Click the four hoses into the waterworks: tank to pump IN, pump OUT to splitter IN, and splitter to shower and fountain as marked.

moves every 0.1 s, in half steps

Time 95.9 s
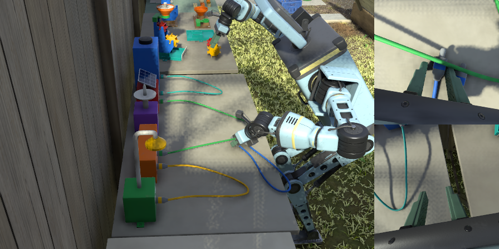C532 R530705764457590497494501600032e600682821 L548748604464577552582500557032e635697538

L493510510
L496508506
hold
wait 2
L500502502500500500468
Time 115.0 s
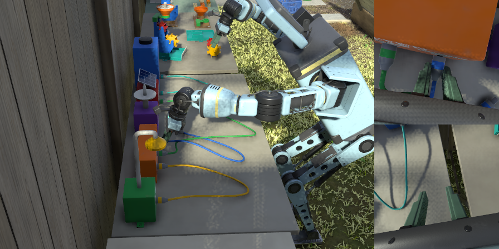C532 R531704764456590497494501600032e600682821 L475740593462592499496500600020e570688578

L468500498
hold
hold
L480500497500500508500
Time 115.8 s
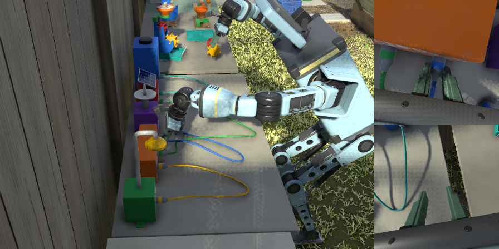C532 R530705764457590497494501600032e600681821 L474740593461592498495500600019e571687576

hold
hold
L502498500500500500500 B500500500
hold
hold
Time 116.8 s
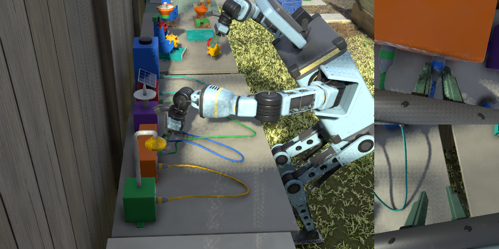C532 R530705764457590497494501600032e600681821 L474740593461592498495500600019e571687576

L500500500500500500513
hold
hold
hold
L504494500
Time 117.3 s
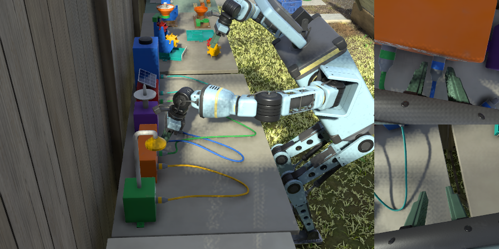C532 R530705764457590497494501600032e600681821 L474740593461592498495500600032e571687576

L518476505500500498500
L529458513500504500500
L540448542500522504500
L544454574502540508500
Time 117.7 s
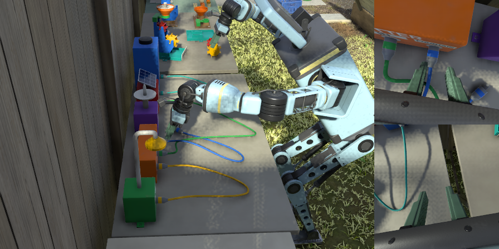C532 R530705764457590497494501600032e600681821 L480732598460592501503500600032e575683571

L541472596501550512500e523488475
L537494604503554514500e511502485
L535518604505556512500e504518490
L529538592505552510500e500530494
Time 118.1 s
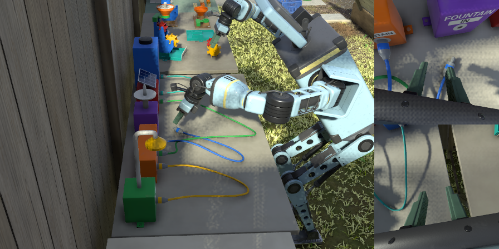C532 R530705764457590497494501600032e600681821 L488730620456587520542500591032e578684567

L517544557504534506500e500526496
L507540522504516502500
L504526506
hold
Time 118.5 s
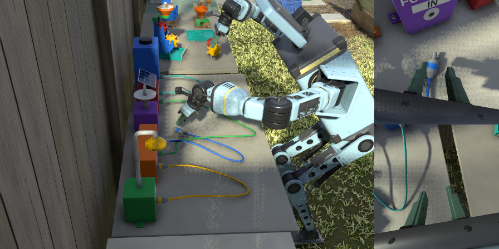C532 R530705764457590497494501600032e600681821 L491738627457585530556500583032e578688567

hold
hold
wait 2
L500500498
hold
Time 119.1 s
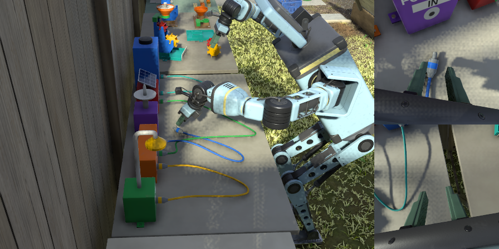C532 R530705764457590497494501600032e600681821 L491738627457585530556499583032e578688567

L500500498
hold
hold
L490522500
L482542499
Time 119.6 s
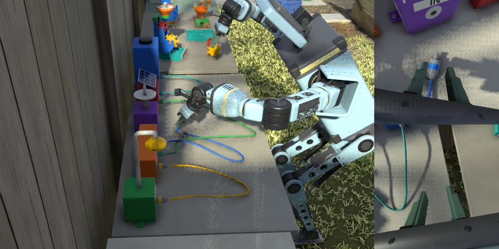C532 R530705764457590497494501600032e600681821 L490741627457585530556499583032e577689567

L486548501
L496540502
L500532500
L500522498
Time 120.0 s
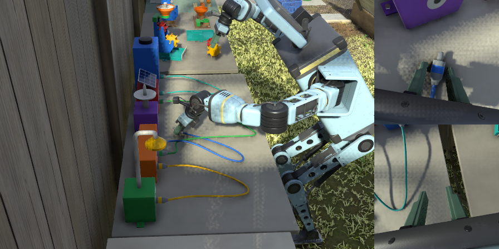C532 R530705764457590497494501600032e600681821 L489750627457585530556499583032e576694568

L500512500
hold
L500504500
hold
L500504500500500500468
hold
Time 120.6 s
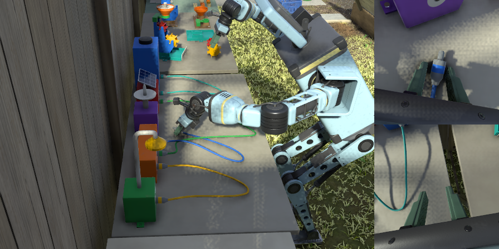C532 R530705764457590497494501600032e600681821 L489750627457585530556500583032e576695568

hold
hold
L502502504
L502488504
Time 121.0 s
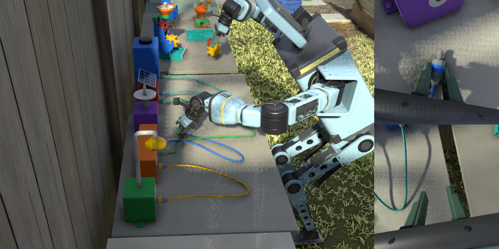C532 R530705764457590497494501600032e600681821 L489750627457585529556500583019e576695568

L500472504500498498500e500480502
L496460504498482498500
L494462508496464494500
L489472515496454494500
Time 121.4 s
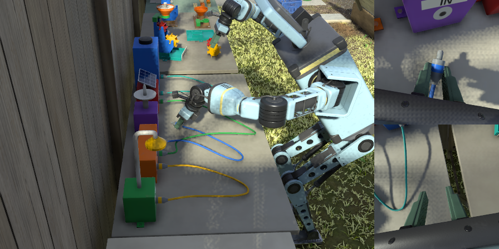C532 R530705764457590497494501600032e600681821 L487742628455587520540500592019e575689570

L483484523496450494500
L481492527498450492500e467476556
L483500527498452492500e467478562
L485502525498462494500e473488555
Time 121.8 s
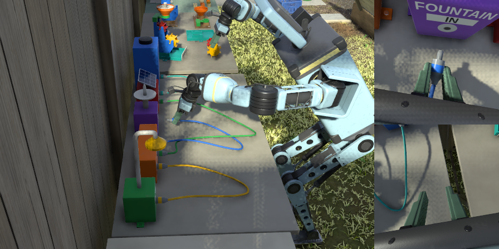C532 R530705764457590497494501600032e600681821 L483741634455590502505500600019e568684582

L489502523500474496500
L493502514500486498500
hold
hold
hold
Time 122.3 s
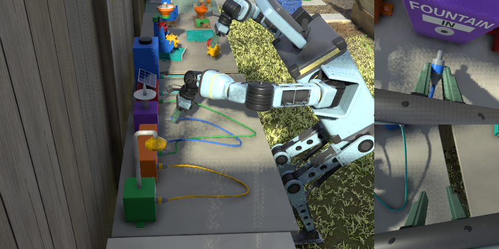C532 R530705764457590497494501600032e600681821 L482741636457590498496500600019e565684588

hold
hold
L482496497
L466494494500498498500
L466496496
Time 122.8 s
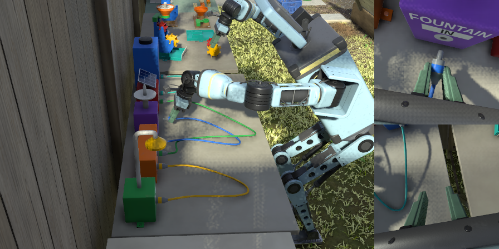C532 R530705764457590497494501600032e600681821 L479740636457590498495500600019e564685591

L474498499
L478498497
L478498497
L478500497500500502500
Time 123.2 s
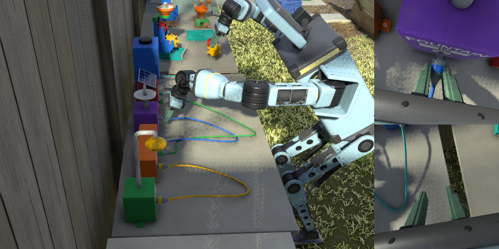C532 R530705764457590497494501600032e600681821 L474740635458591498495500600019e562686595

L478500497500500504500
L474498495500500506500
L472498493
L466498492500498508500
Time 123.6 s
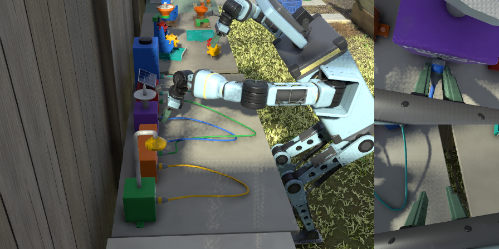C532 R531704764456590497494501600032e600681821 L471740635458591498496500600019e561687598

L464498492499498510500
L468496490
hold
hold
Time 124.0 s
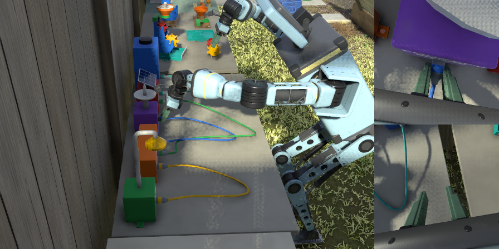C532 R531704764456590497494501600032e600681821 L471740635458591498496500600019e561688599

L482498493500500508500
L494498496500500504500
L504500498500500502500
L510500500500500500500
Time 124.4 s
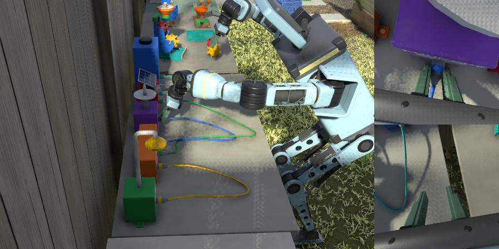C532 R530705764457590497494501600032e600681821 L471740635457590498496500600019e561687598

L510500500500500498500e502490496
hold
hold
L512500501
hold
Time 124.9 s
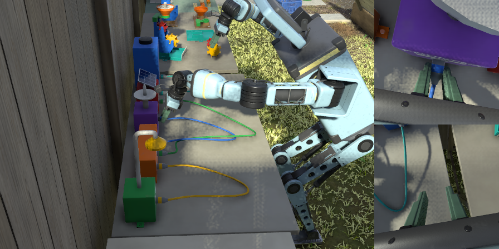C532 R530705764457590497494501600032e600681821 L471740635457590498496500600019e561686597

L512500501
L502498500500500500500
hold
hold
hold
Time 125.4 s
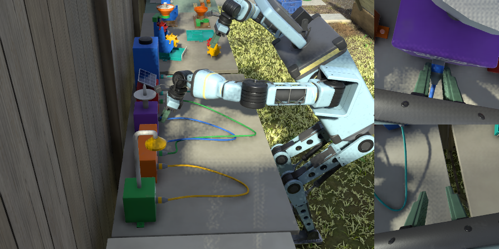C532 R530705764457590497494501600032e600681821 L471740635457590498496500600019e561686598

L500500500
hold
hold
hold
L500500500500500500513
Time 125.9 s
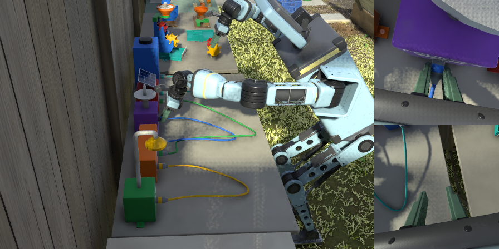C532 R530705764457590497494501600032e600681821 L471740635457590498496500600019e561687598

hold
hold
hold
hold
L514484501500500498500
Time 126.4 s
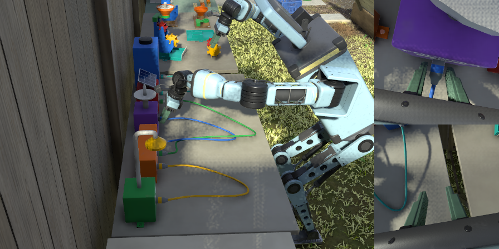C532 R530705764457590497494501600032e600681821 L471740635457590498496500600032e561687598

L534460500500498496500
L556438497
L578426494
L595428487498500500500e543446432
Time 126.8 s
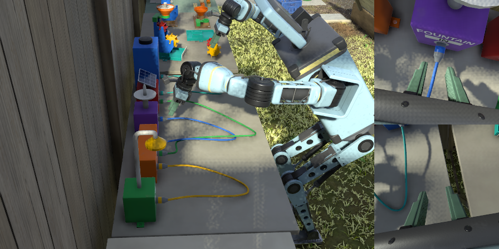C532 R530705764457590497494501600032e600681821 L482728635458591498495500600032e566679588

L605438483e552452428
L611446484e556460431
L611448484
L611448482
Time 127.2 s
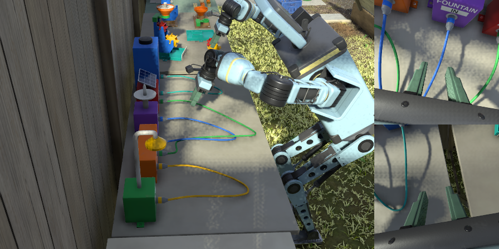C532 R530705764457590497494501600032e600681821 L506715632457590498495500600032e578670573

L611450482
L597456485e540498458
L571468490
L540484494
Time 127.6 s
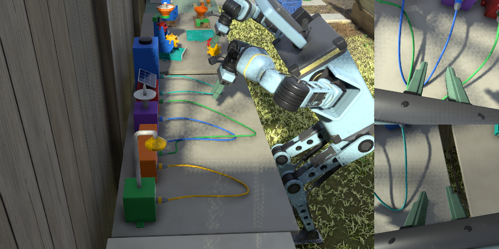C532 R530705764457590497494501600032e600681821 L526705629458591498495500600032e587668564

hold
L502498500
hold
hold
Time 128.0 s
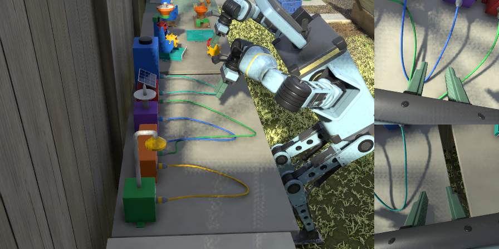C532 R530705764457590497494501600032e600681821 L528704628458591498495500600032e588668563

hold
hold
hold
hold
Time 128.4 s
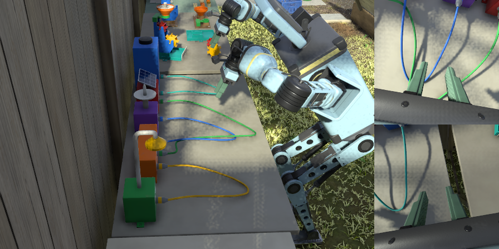C532 R530705764457590497494501600032e600681821 L528704628458591498495500600032e588668563

hold
hold
hold
hold
